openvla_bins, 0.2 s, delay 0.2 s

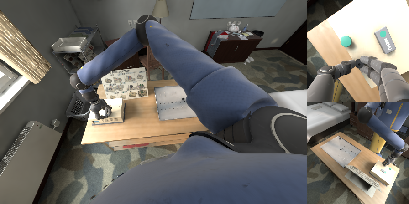R -384 107 823, -1 60 80, 47 -71 53, 11, tips 0 -17 176, 15 16 178, -15 18 178. Base. Head -26 53. Camera 1645, 0 -60 -80

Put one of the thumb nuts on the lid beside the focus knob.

128 127 129 127 175 190 0 128 128 128 128 128 128 128 128 128 128 128 128 128 128
